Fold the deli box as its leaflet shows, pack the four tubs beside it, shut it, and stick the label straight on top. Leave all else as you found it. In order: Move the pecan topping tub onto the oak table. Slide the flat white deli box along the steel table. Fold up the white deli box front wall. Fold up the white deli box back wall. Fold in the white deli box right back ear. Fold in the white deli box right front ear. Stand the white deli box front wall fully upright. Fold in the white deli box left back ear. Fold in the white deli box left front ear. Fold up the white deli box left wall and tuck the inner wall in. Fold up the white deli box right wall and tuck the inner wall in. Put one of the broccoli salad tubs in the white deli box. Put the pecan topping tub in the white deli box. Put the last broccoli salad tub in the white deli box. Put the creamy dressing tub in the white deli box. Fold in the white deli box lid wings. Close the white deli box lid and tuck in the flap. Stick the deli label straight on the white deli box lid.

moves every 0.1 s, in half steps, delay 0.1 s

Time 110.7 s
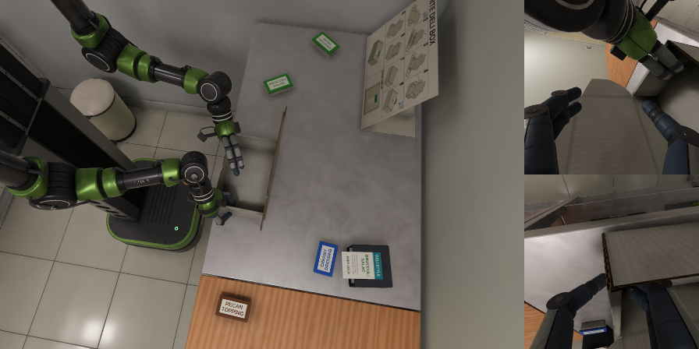C570 R472759313538592501518491598003t500488643i512509644m488509645e370692314 L479723337530519407488598516085t500552645i512450647m488450647e384692418

R566498487t500511496i500492497m500484492 L506502557480456516500
R541498492 L506502557480456516500
R517498496 L508502557480458516500
Rt500512495 L506502559480458516500
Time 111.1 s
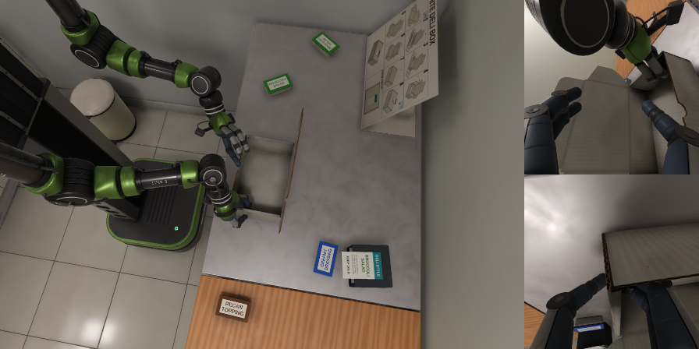C570 R484759311539592502517491598004t500488644i512509645m488509645e381690315 L481724348554512417475597498084t500551645i512450647m488450647e372693422

Rt500513494i500490496m500482491 L507502561478458516500
L507502561478458518500
L509504561478458518500
L509504563478458520500
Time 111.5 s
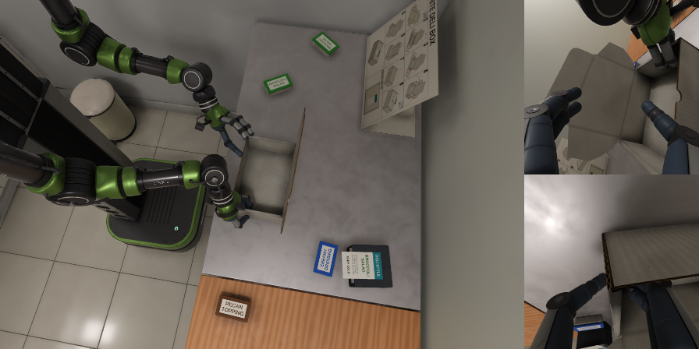C570 R484759311539592502517491598004t500488643i512509645m488509645e381690315 L483724359571509430468593480084t500551645i512450647m488450647e365692424

R498498500500500500500 L511506564478458520500
R498498500 L511506564479460522500
L513508564479460522500
L513508564479460522500
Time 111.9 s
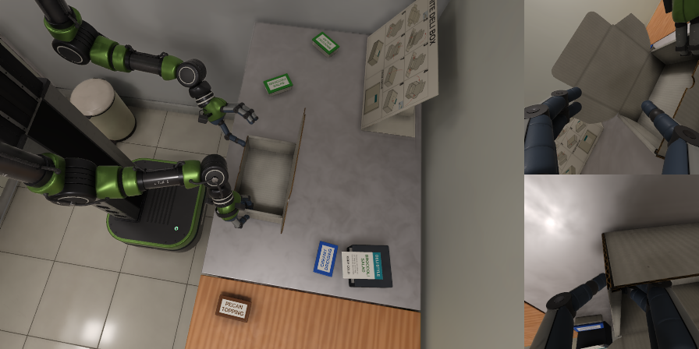C570 R484759311539592502517491598004t500488643i512509645m488509645e381690315 L486725370585511448465585461084t500551645i512450647m488450647e361691425

L517508564479460524500
L517510564479462524500
L519512564479464526500
L519514562479464528500
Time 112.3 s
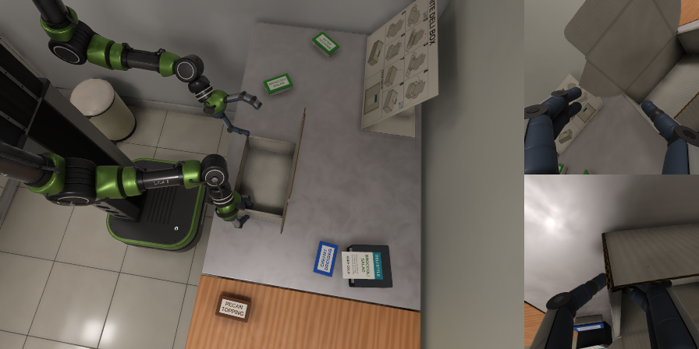C570 R484759311539592502517491598004t500488643i512509645m488509645e382690315 L489727381592518466465574443084t500551645i512450647m488450647e359691424

L521514561479464528500
L521516561479464528500
L524516559479464528500
L524516557479466530500
